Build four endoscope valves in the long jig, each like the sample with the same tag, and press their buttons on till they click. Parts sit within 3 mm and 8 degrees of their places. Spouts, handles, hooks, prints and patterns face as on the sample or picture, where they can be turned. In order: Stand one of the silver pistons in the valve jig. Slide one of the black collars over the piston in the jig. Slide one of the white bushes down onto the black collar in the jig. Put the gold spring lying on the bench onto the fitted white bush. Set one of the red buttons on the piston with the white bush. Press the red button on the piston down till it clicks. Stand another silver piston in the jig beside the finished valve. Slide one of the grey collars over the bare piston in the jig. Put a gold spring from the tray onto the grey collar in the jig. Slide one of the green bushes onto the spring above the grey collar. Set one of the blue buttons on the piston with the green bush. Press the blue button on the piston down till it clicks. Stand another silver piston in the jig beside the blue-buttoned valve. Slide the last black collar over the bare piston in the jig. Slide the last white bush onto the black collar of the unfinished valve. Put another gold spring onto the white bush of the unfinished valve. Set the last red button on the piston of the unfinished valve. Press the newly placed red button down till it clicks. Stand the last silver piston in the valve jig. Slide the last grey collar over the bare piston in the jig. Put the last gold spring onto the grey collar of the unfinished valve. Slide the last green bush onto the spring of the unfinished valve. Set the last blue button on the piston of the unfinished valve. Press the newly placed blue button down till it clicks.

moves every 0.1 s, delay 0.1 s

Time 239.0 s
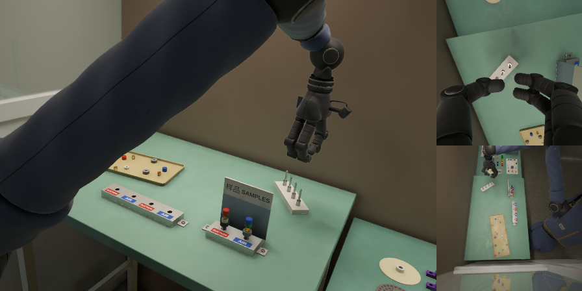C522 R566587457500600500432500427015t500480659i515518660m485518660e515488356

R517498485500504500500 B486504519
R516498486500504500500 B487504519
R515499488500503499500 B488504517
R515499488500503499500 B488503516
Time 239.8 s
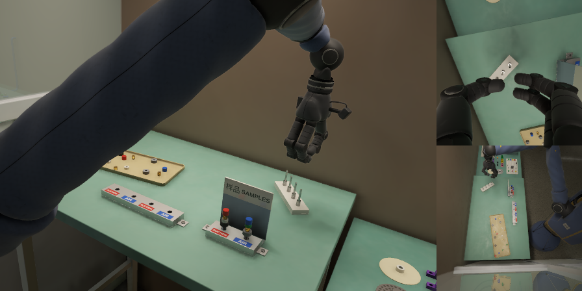C522 R565587458500600500432500427015t500480659i515518660m485518660e512490357

R509498492500502500500 B492502510
R508499492500502500500 B494502509
R506498494 B495502507
R504498496500501500500 B496501505
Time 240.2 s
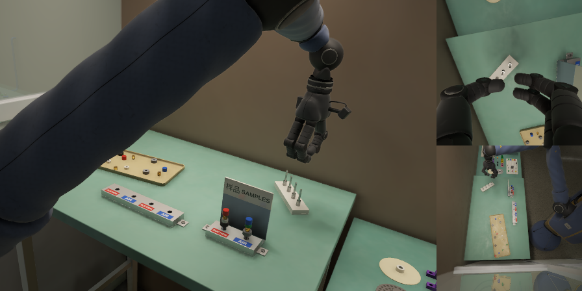C522 R565587457500600500432500427015t500480659i515518660m485518660e511490358

R503498496500501500500 B497501504
R502499497
B499500501
hold
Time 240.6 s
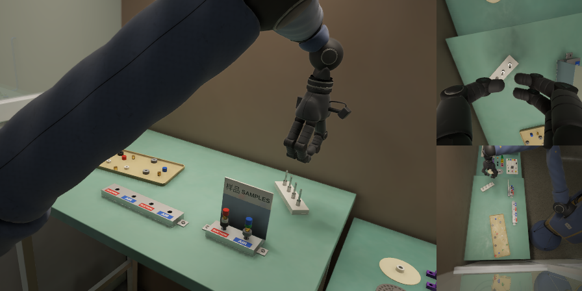C522 R565587457500600500432500427015t500480659i515518660m485518660e511490358

hold
hold
hold
R499505498
R499513498
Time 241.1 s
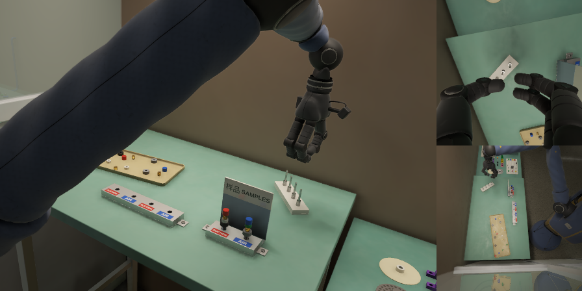C522 R565588457500600500432500427015t500480659i515518660m485518660e511491358

R499521498
R499526499
R499527499
R498524498
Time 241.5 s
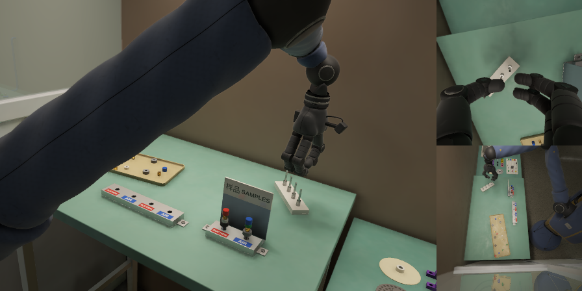C522 R565599457500600500432500427015t500480659i515518660m485518660e516496356

R499518498
R499512498
R499505499
R499500499
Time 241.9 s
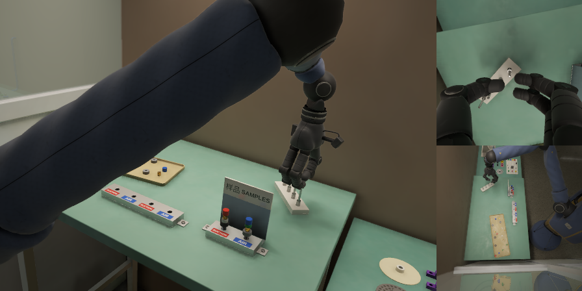C522 R565606457500600500432500427015t500480659i515518660m485518660e519499355

hold
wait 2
R499502498
R500507498
R500513498
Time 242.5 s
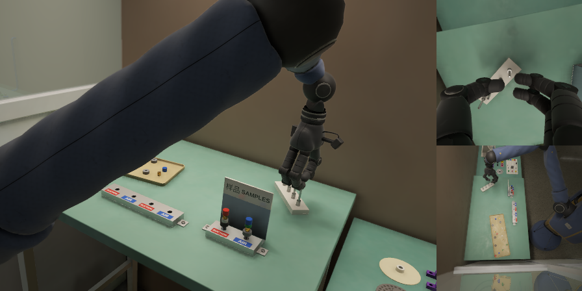C522 R565607457500600500432500427015t500480659i515518660m485518660e520500355

R500518499
R500519499
R499518499
R498515499
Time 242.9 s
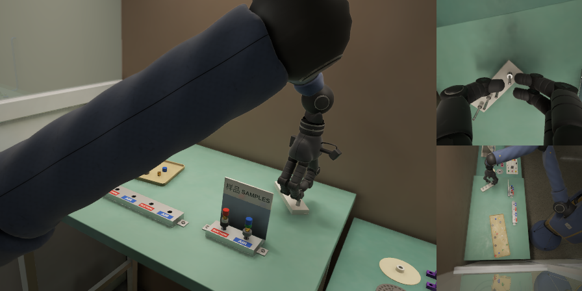C522 R565615457500600500432500427015t500480659i515518660m485518660e523505355

R499512499
R499508498
R499505498
R499502499
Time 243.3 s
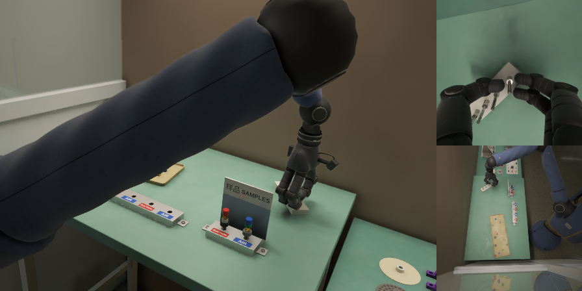C522 R565621457500600500432500427015t500480659i515518660m485518660e525507355

R499501499
hold
hold
R500497500t500505500i500495500m500495500
R499496500
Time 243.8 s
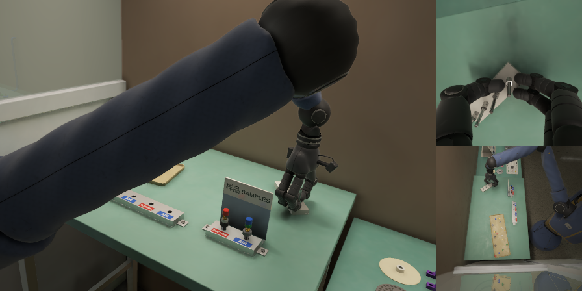C522 R565621457500600500432500427015t500480658i515518660m485518660e525507355

R499496499m500495500
R499496499t500504500i500495500m500495500
R499497499i500495500m500495500
Rt500498500i500501500m500495500
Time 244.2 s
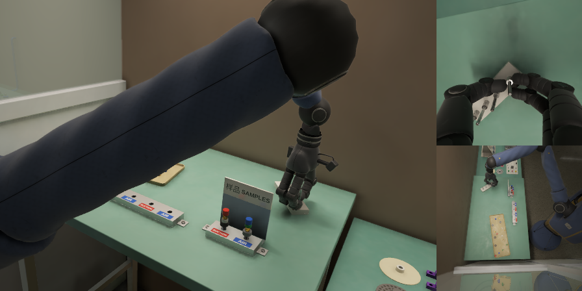C522 R565621457500600500432500427004t500486659i515513660m485512660e524507355

Rt500500499i500499499m500500499
Rt500502498i500498498m500500499
Rt500504498i500496499m500500499
Ri500497499
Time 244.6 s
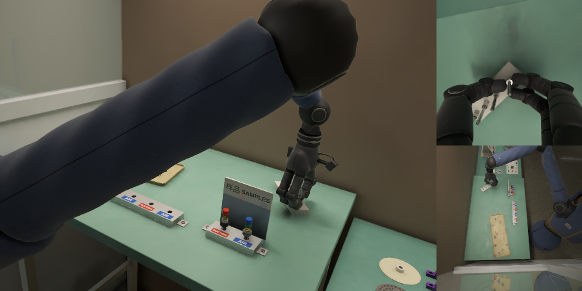C522 R565621457500600500432500427003t500485658i515513660m485510659e524507355

hold
Ri500496499m500499500
hold
hold
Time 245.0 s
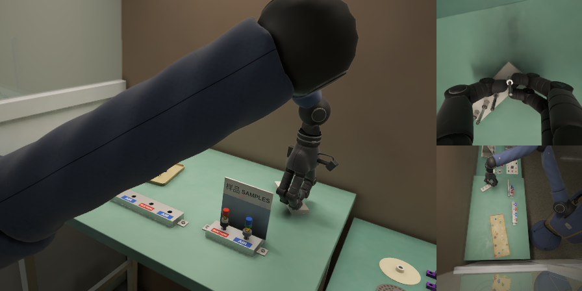C522 R565621457500600500432500427002t500486658i515513660m485509659e524507355

R499491499
R499482499
R499471499
R495466499
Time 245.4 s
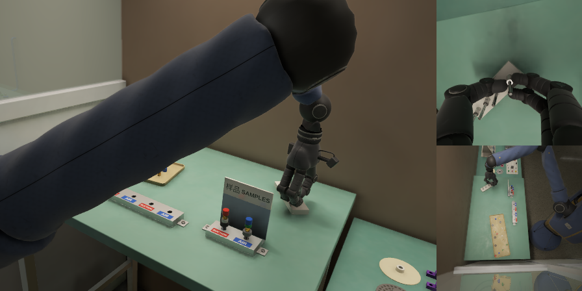C522 R565616457500600500432500427002t500486658i515512661m485509659e522503355

R477473499500499500500
R458484500500498500500
R450492501500497500500
R448496501500497501500
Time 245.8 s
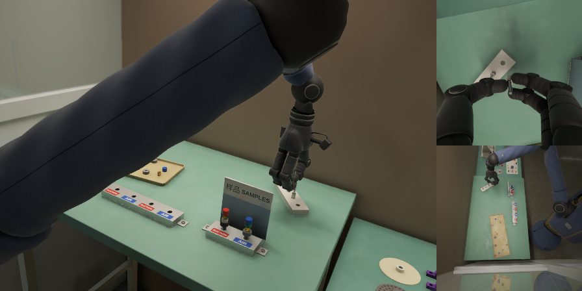C522 R553606457501600500433501425002t500486658i515512661m485509659e518498351

R448498501500497501500
R448499501500497501500
R447499501500497501500
R447499501500497501500
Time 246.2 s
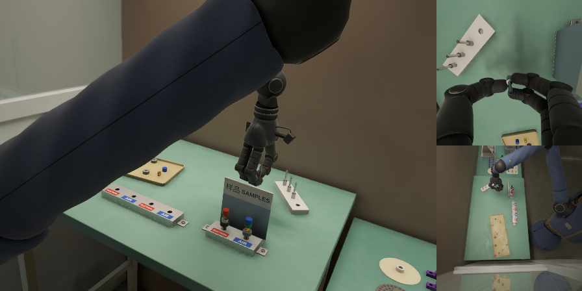C522 R530606457501600500437501423002t500486658i515512661m485509659e518497348

R447500500500498501500
R447500501500498501500
R447500501500497501500
R447501501500497501500t500503499i500496497
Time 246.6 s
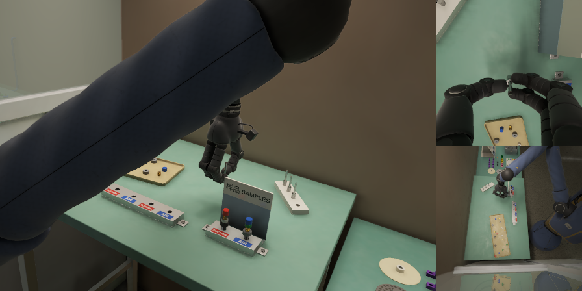C522 R507606458501600500440501420002t500486658i515512661m485509659e518497349

R447501501500497502500
R447501501500497502500
R448501501500497501500
R447502501500497501500
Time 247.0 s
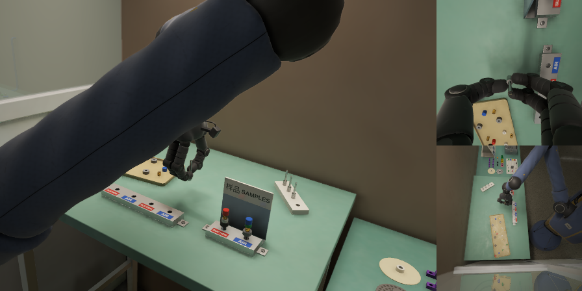C522 R484607458501600500443501417001t500486658i515513660m485509659e517497356

R447502501
R447503501500498502500
R447503501500497502500e494497525
R448503501500497501500
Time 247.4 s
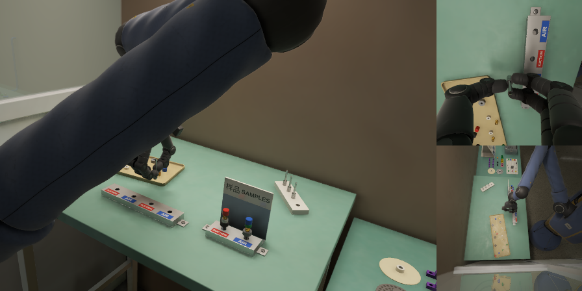C522 R461609458501600500447501415001t500486658i515513660m485509659e514495366

R452503501500497501500
R460505500500498502500
R471506500
R481507500500499502500
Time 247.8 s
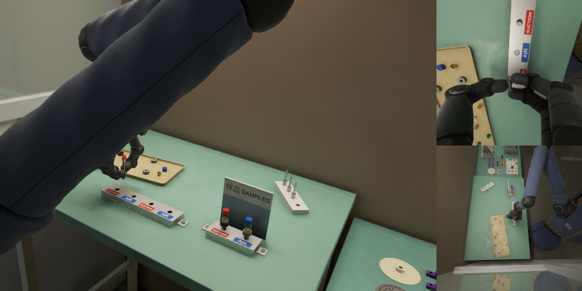C522 R442611458501600500450500414001t500486658i515513660m485509659e508492376

R490504500
hold
hold
hold
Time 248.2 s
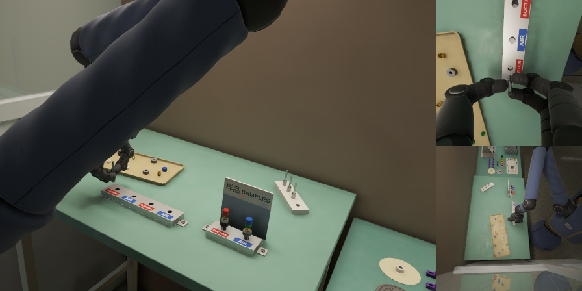C522 R439613458500600500450500413001t500486658i515513660m485509659e508493378

R504503496501500500500
R508507492
R507506492
R504504495
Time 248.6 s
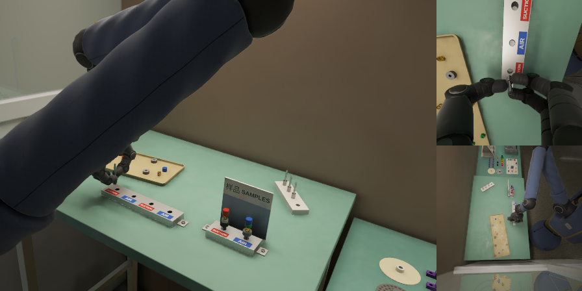C522 R441615456500600500450500413001t500486658i515513660m485509659e511495376

R501502498
R500502499
R499501499
R499501499
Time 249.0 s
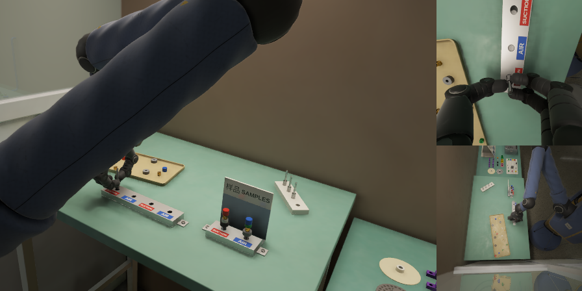C522 R442617456500600500450500413001t500486658i515513660m485509659e512496377

R499501499
R499501499
R499501499
R499501499
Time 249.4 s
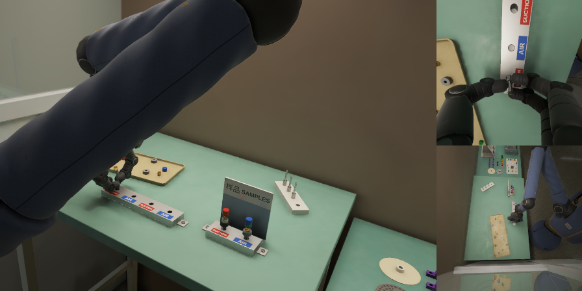C522 R442618456500600500450500413001t500486658i515513660m485509659e512496377

hold
hold
hold
R499502499
R499504499
